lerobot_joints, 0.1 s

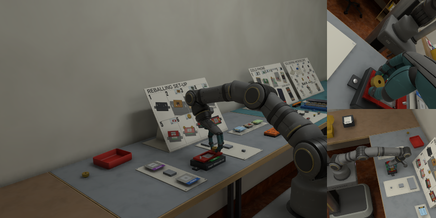R joints 22 54 22 52 -14 113 -172, 480 -100 51, 0 0 -100, -98 20 0, 22, tips 13 22 105, 18 57 106, 3 57 105. Torso joints 391. Base. Camera -229 838 487, 71 -67 -23, -69 -72 -5
{"j1.pos": 22.0, "j2.pos": 54.3, "j3.pos": 22.3, "j4.pos": 51.8, "j5.pos": -13.9, "j6.pos": 113.3, "j7.pos": -172.4, "grip.pos": 27, "thumb_x.pos": 13.1, "thumb_y.pos": 22.3, "thumb_z.pos": 104.5, "index_x.pos": 18.1, "index_y.pos": 56.5, "index_z.pos": 105.9, "middle_x.pos": 3.0, "middle_y.pos": 56.6, "middle_z.pos": 105.2, "t1.pos": 390.8, "forward.pos": 0.0, "left.pos": 0.0, "turn_left.pos": 0.0}

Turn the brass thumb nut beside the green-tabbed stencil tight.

{"j1.pos": 22.0, "j2.pos": 54.3, "j3.pos": 22.2, "j4.pos": 51.8, "j5.pos": -13.9, "j6.pos": 113.3, "j7.pos": -172.4, "grip.pos": 5, "thumb_x.pos": 13.1, "thumb_y.pos": 31.0, "thumb_z.pos": 101.9, "index_x.pos": 17.2, "index_y.pos": 47.4, "index_z.pos": 103.1, "middle_x.pos": 3.9, "middle_y.pos": 52.9, "middle_z.pos": 103.7, "t1.pos": 390.8, "forward.pos": 0.1, "left.pos": 0.0, "turn_left.pos": 0.0}
